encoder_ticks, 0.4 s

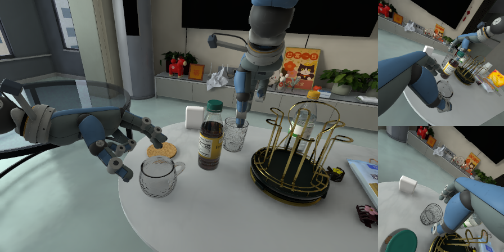R joints 108 4 4 65 -3 -6 -7, 912 -270 152, 0 -2 -100, 99 10 0, 106, tips 27 8 198, 42 140 200, 11 141 200, -19 64 106. L joints 77 29 52 104 -36 39 12, 609 -76 111, 5 -86 -51, -100 -5 0, 123, tips 27 0 198, 42 -149 200, 11 -149 199, -19 -65 106. Torso joints 127. Camera 300 -336 408, 81 35 -48, 41 -91 4
3271,2093,2099,2782,2010,1982,1965,106,27,8,198,42,140,200,11,141,200,-19,64,106,2921,2380,2642,3233,1635,2496,2183,123,27,0,198,42,-149,200,11,-149,199,-19,-65,106,127

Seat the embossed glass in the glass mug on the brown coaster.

3236,2084,2098,2756,2013,1992,1969,107,27,9,198,42,141,200,11,141,200,-19,64,106,2872,2337,2652,3165,1607,2494,2206,122,27,1,198,42,-148,200,11,-149,199,-19,-65,106,127
